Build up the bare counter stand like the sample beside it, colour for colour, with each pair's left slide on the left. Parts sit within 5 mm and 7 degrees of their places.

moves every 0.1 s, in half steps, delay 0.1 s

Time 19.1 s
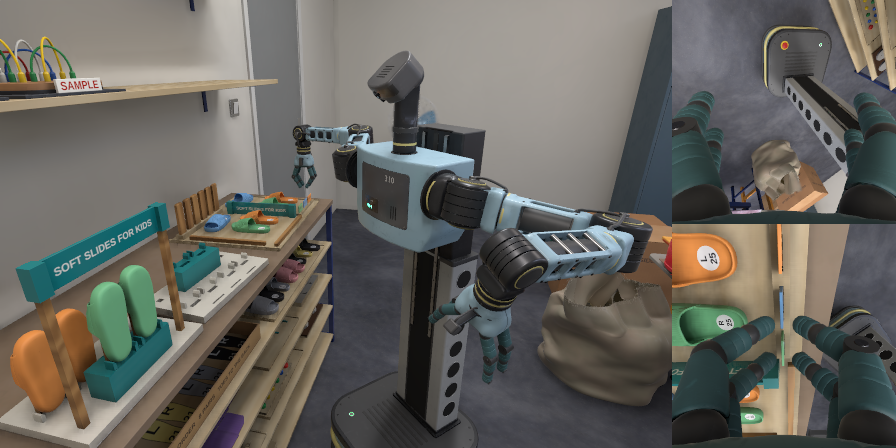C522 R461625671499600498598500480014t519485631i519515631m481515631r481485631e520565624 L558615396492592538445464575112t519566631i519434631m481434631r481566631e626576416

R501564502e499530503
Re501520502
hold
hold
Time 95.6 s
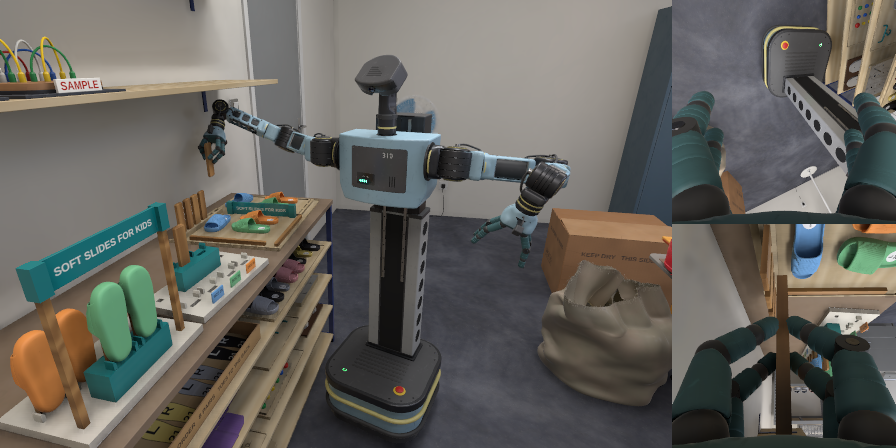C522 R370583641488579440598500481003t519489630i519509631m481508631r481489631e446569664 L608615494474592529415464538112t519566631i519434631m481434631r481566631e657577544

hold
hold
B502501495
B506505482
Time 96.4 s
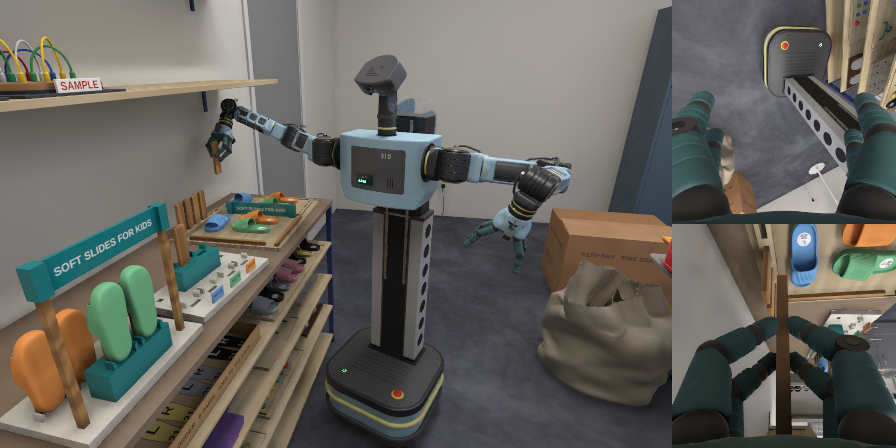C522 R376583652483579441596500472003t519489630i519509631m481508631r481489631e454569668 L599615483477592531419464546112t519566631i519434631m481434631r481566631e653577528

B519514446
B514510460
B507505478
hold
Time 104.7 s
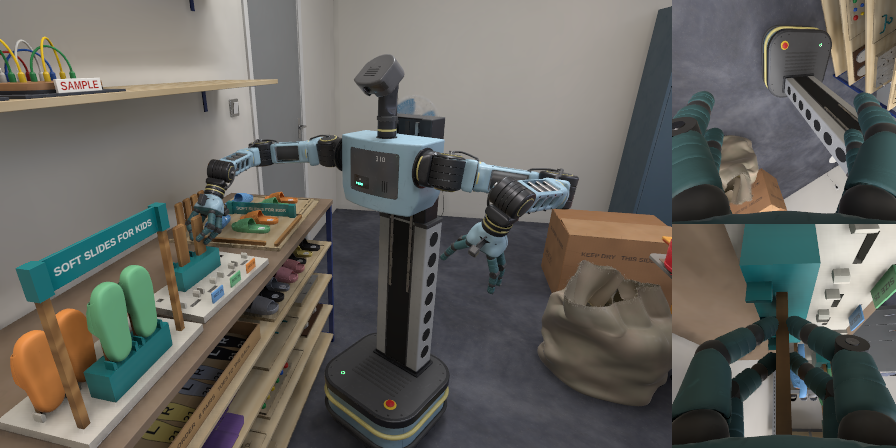C522 R397618518480578440594499467003t519489630i519508631m481508631r481489630e425576625 L580615465482592535428464559112t519566631i519434631m481434631r481566631e641577501

hold
hold
R501500502
hold
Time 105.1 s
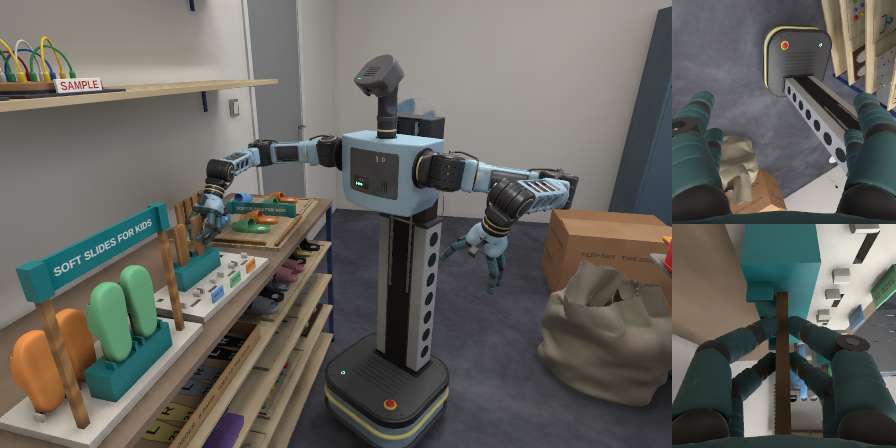C522 R397618518480578441594499467003t519489630i519508631m481508631r481489630e425576625 L580615465483592535428464559112t519566631i519434631m481434631r481566631e641577501

hold
Rt500513494i500478487m500478487r500523487
Rt500501500i500501500m500499500r500499500
Rt500498500i500502500m500502500r500498500
Rt500496500i500504500m500504500r500496500
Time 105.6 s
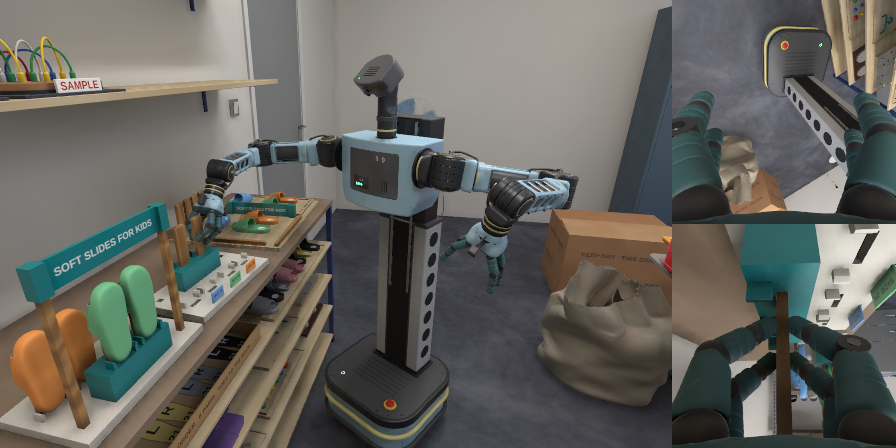C522 R397617518480578441594499467006t519488630i519510631m481510631r481488631e425576625 L580615465483592535428464559112t519566631i519434631m481434631r481566631e641577501

Rt500494500i500507500m500508500r500495500
Rt500493500i500508499m500508499r500494500
Rt500497501i500505500m500505500r500497500
hold
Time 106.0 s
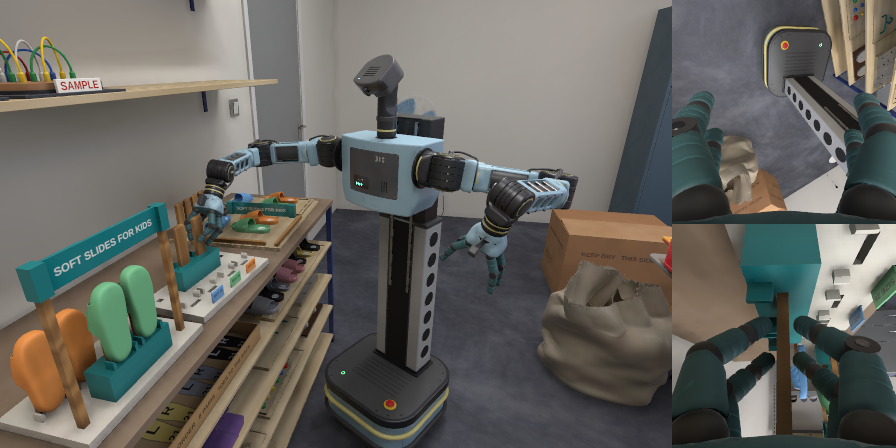C522 R397618518480578441594499467020t519481630i519518631m481518631r481482631e425576625 L580615465483592535428464559112t519566631i519434631m481434631r481566631e641577501

R503488510
R508472523
R513454536
R518440545
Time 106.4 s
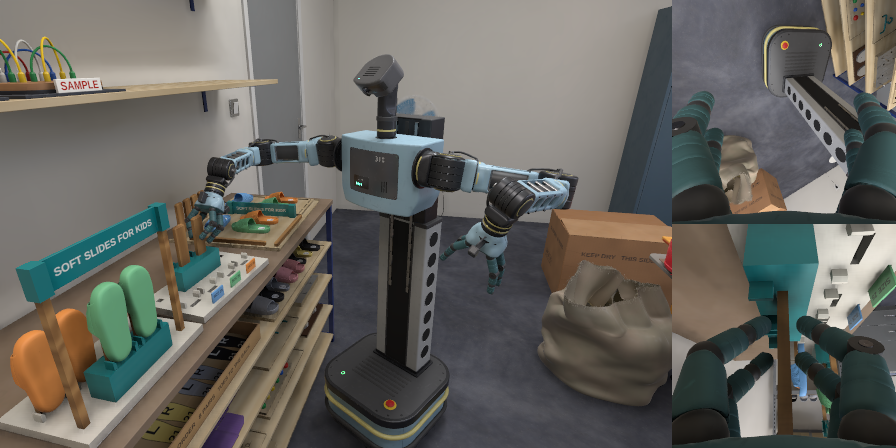C522 R398614521480578441594499467020t519482631i519518631m481518631r481482631e426575628 L580615465483592535428464559112t519566631i519434631m481434631r481566631e641577501

R519434551
R519432551
R517444543
R510464526
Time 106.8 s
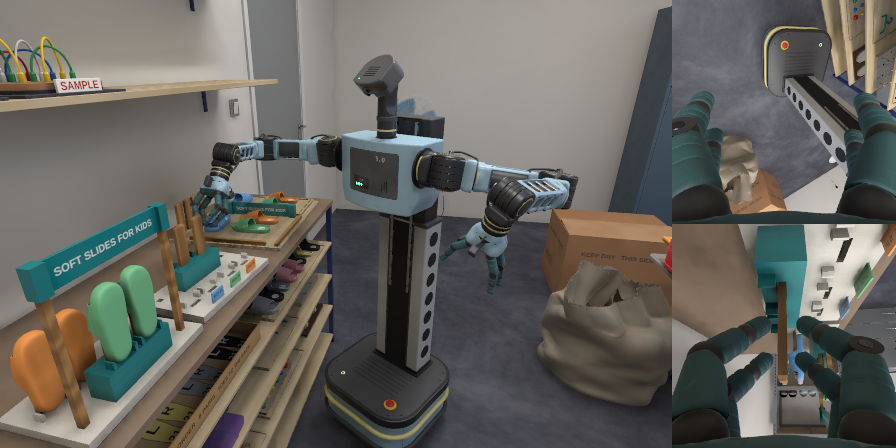C522 R400605528480578441594499467020t519482631i519518631m481518631r481482631e428573634 L580615465483592535428464559112t519566631i519434631m481434631r481566631e641577501

R505484513
hold
hold
hold
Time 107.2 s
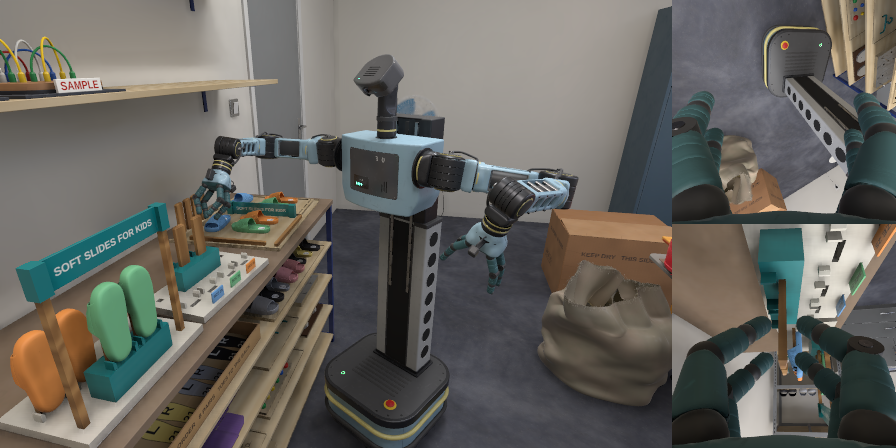C522 R401602530480578441594499467020t519482631i519518631m481518631r481482631e429572636 L580615465483592535428464559112t519566631i519434631m481434631r481566631e641577501

R506486527505500497500t500494500i500506500m500506500r500494500
R510474552510498492500t500482500i500518500m500518500r500482500
R511470587517494489500t500477500i500523500m500523500r500477500
R513478611521492484500r500481500
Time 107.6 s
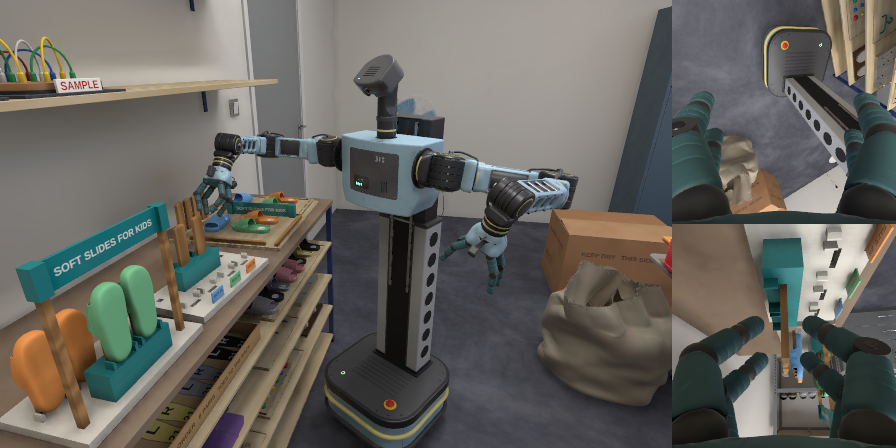C522 R402599535482580443595498467039t519472631i519527631m481527631r481473631e430571638 L580615465483592535428464559112t519566631i519434631m481434631r481566631e641577501

R510490627524492482500
R510500631526492481500
R509510632528492480500
R507516633527492478500
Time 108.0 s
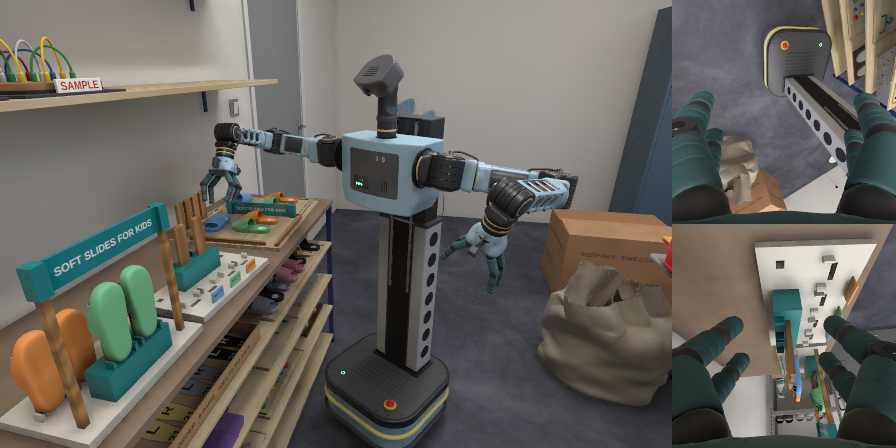C522 R404598555492588454595493471066t519459631i519541631m481541631r481459631e436570648 L580615465483592535428464559112t519566631i519434631m481434631r481566631e641577501

R506522631527492478500m500501500
R506528631528492480500
R506534631528490480500
R507540629528490480500e535502535
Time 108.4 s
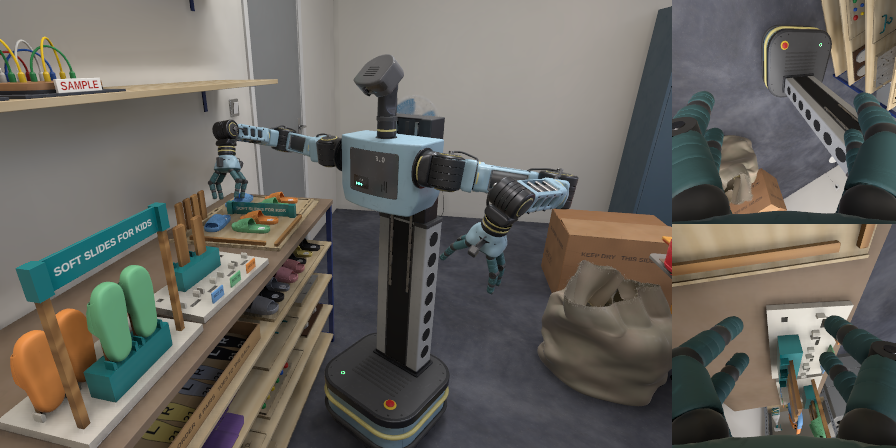C522 R405603580506595469596486474067t519458631i519541631m481542631r481458631e444568657 L580615465483592535428464559112t519566631i519434631m481434631r481566631e641577501

R505546625528490480500
R505554621528492480500
R504568612528492480500
R503580597528492480500
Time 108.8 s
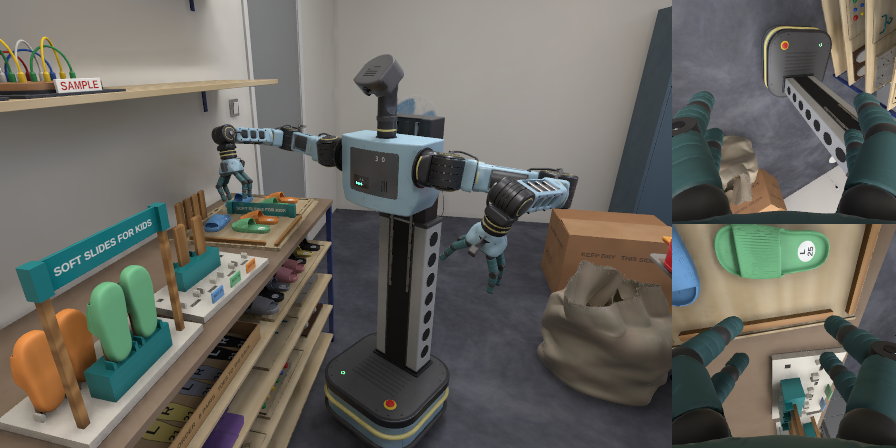C522 R406611600518597484595478476067t519458631i519541631m481542631r481458631e450568662 L580615465483592535428464559112t519566631i519434631m481434631r481566631e641577501

R504584566522494486500
R501576536
R501552515
R502526504502500499500
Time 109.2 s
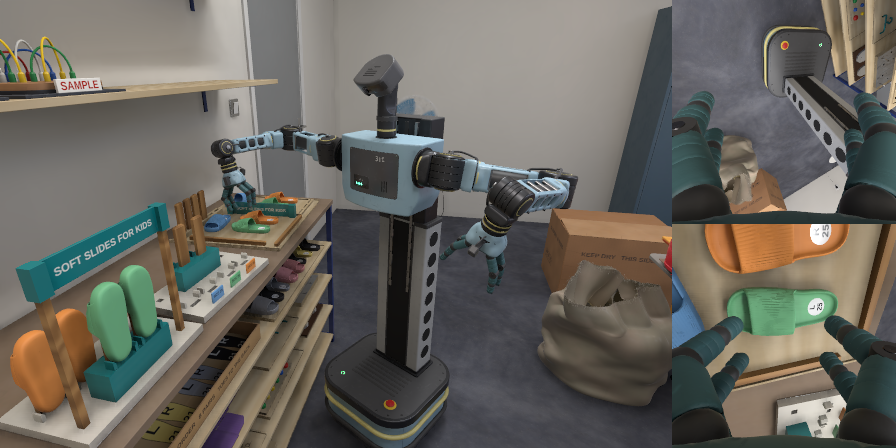C522 R406624608525597493594474477067t519458631i519541631m481542631r481458631e450568662 L580615465483592535428464559112t519566631i519434631m481434631r481566631e641577501

R501508502
hold
hold
R502516499
R502534499
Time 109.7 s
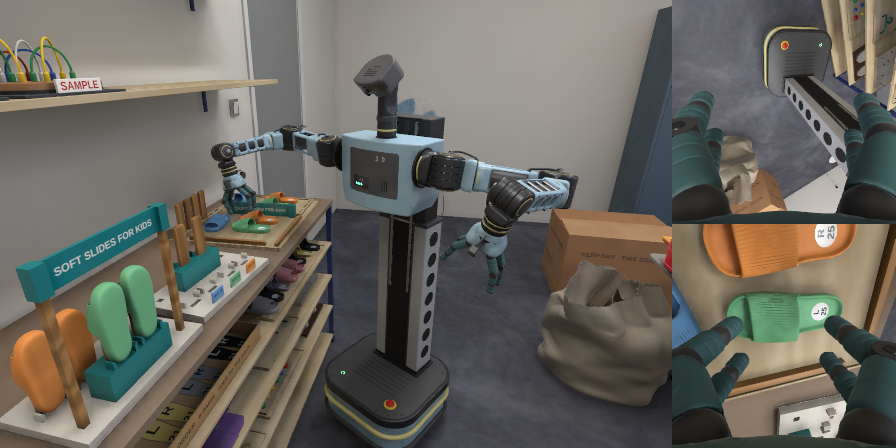C522 R406625608525597493594474477067t519458631i519541631m481542631r481458631e450568662 L580615465483592535428464559112t519566631i519434631m481434631r481566631e641577501

R502546499
R500548500
R501544502
R503534501
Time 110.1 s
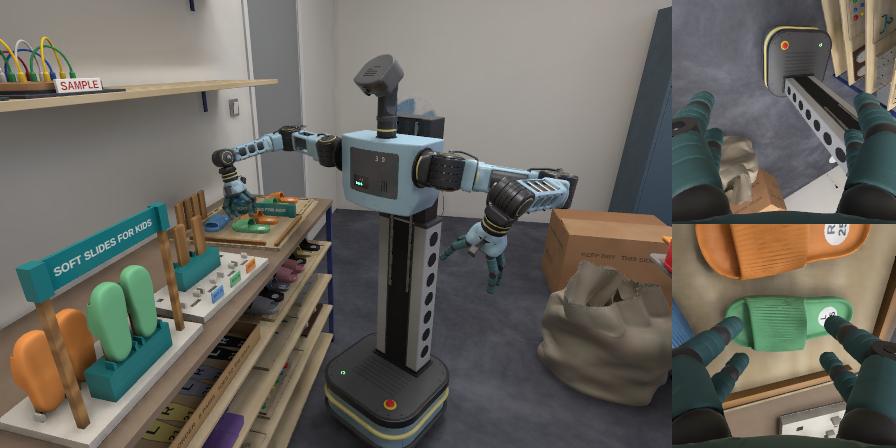C522 R406633608525597493594474477067t519458631i519541631m481542631r481458631e449568661 L580615465483592535428464559112t519566631i519434631m481434631r481566631e641577501

R503522501
hold
hold
Rt500506500i500494500m500494500r500506500
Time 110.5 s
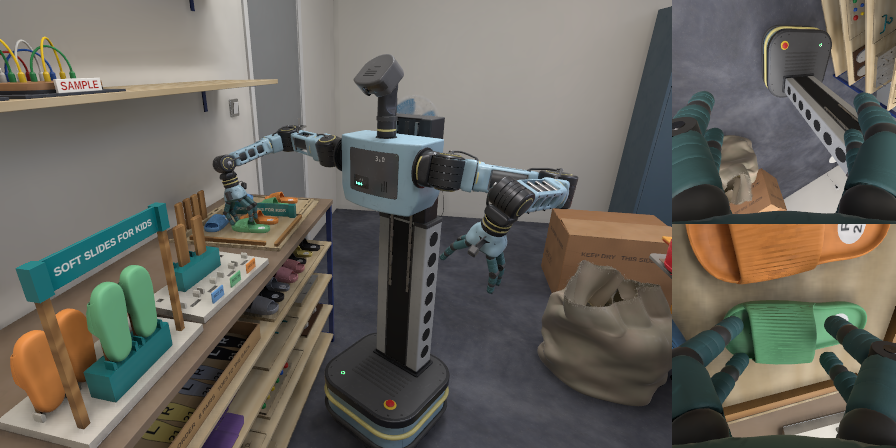C522 R406636608525597493594474477067t519458631i519541631m481542631r481458631e449568661 L580615465483592535428464559112t519566631i519434631m481434631r481566631e641577501

Rt500512500i500488500m500488500r500512500
Rt500512500i500488500r500512500
Rt500512500i500488500m500488500r500512500
Rt500501500i500497500m500497500r500502500
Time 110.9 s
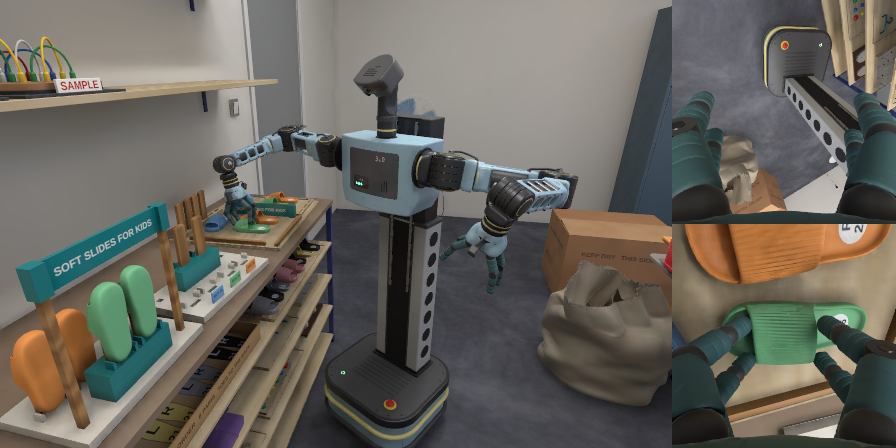C522 R406636608525597493594474477051t519467631i519534632m481535632r481466631e449568661 L580615465483592535428464559112t519566631i519434631m481434631r481566631e641577501

Rt500502499i500496499m500496499r500503499
R501496502
R501482502
R500462500
R502440499
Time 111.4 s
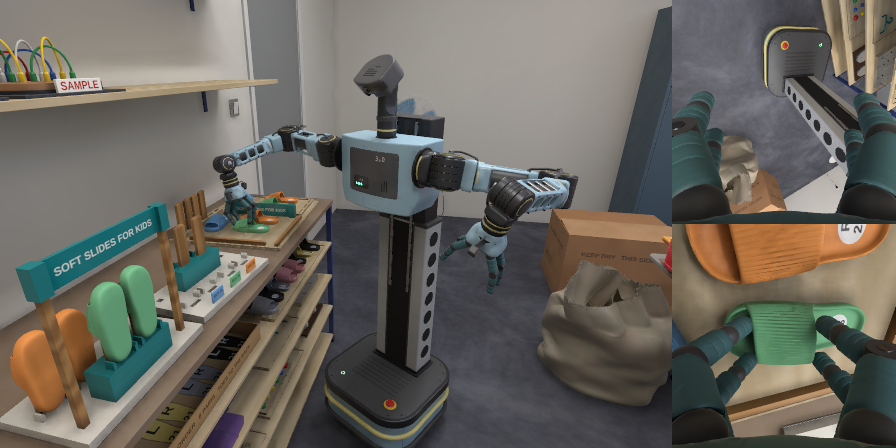C522 R406636608525597493594474477051t519467631i519534631m481534631r481466631e449568661 L580615465483592535428464559112t519566631i519434631m481434631r481566631e641577501

R501422497501500502500e505504504
R501404490504500507500
R500390475507500517500
R498386451510500526500
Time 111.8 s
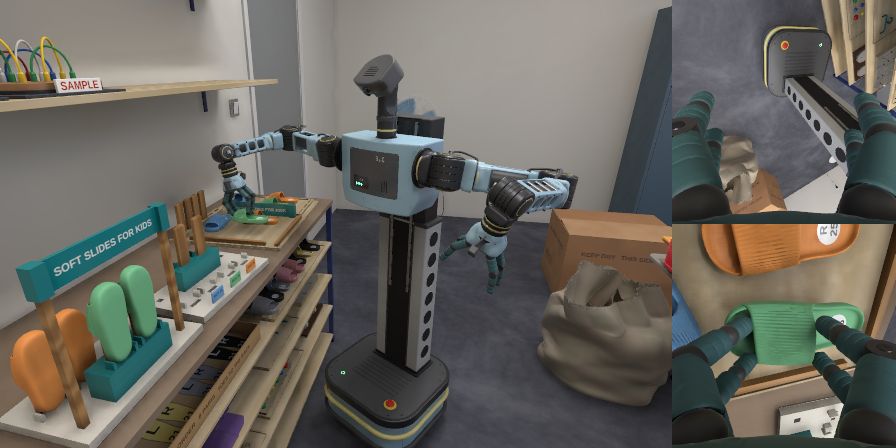C522 R406624608523597494594476476050t519467631i519534631m481534631r481466631e450568662 L580615465483592535428464559112t519566631i519434631m481434631r481566631e641577501

R496388427512502534500
R495398407512502539500
R493406396513502541500
R491414388513502541500
